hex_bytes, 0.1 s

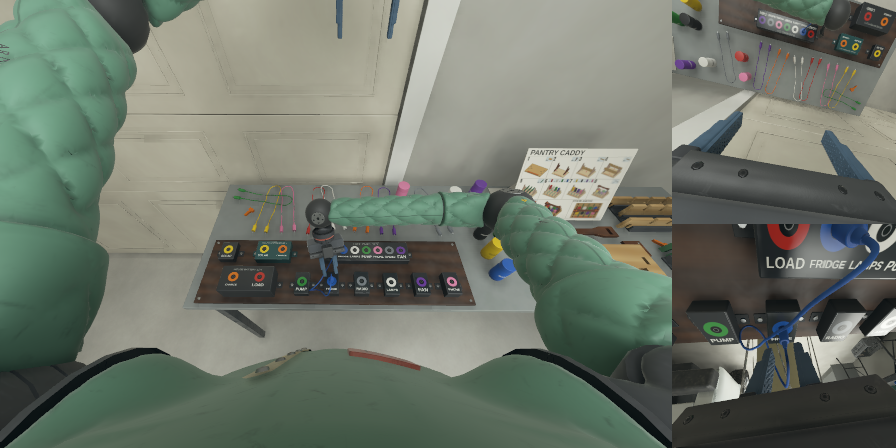R -21 715 315, 13 85 -51, 97 0 25, 27. L 70 183 700, 0 100 0, -100 0 0, 110. Base. Head 0 54. Camera 817, 0 82 58, 100 0 0

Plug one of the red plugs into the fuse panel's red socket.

7FC7F979586C8558C1C03800800800800800800000800800800800800
